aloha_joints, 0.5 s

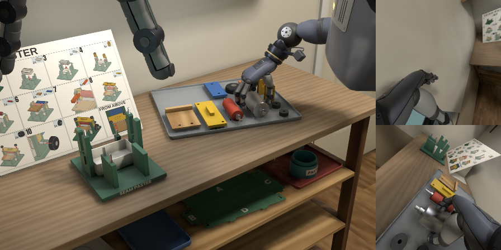R joints -48 30 35 107 76 -51 -55, 241 -461 33, 0 0 -100, 93 36 0, 65, tips 15 7 124, 24 87 126, 6 87 126, -10 40 66, -21 39 60. L joints 10 83 36 112 87 -101 18, 397 464 514, 0 0 -100, -100 0 0, 96, tips 15 12 123, 21 -106 124, 4 -106 125, -13 -107 122, -28 -104 102. Torso joints 811. Base. Camera 282 738 619, 12 -87 -48, -99 -12 -4
[0.176, 1.445, 0.635, 1.955, 1.527, -1.762, 0.314, 1.00, 0.015, 0.012, 0.123, 0.021, -0.106, 0.124, 0.004, -0.106, 0.125, -0.013, -0.107, 0.122, -0.028, -0.104, 0.102, -0.837, 0.518, 0.614, 1.873, 1.329, -0.897, -0.952, 0.68, 0.015, 0.007, 0.124, 0.024, 0.087, 0.126, 0.006, 0.087, 0.126, -0.010, 0.040, 0.066, -0.021, 0.039, 0.060, 0.811, 0.000, 0.000, 0.000]

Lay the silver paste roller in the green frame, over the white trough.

[0.176, 1.445, 0.635, 1.956, 1.527, -1.762, 0.314, 1.00, 0.015, 0.012, 0.123, 0.021, -0.106, 0.124, 0.004, -0.106, 0.125, -0.013, -0.107, 0.122, -0.028, -0.104, 0.102, -0.838, 0.518, 0.615, 1.874, 1.329, -0.898, -0.951, 0.52, 0.015, 0.015, 0.124, 0.024, 0.079, 0.126, 0.006, 0.078, 0.126, -0.010, 0.040, 0.066, -0.021, 0.039, 0.060, 0.811, 0.000, 0.000, 0.000]
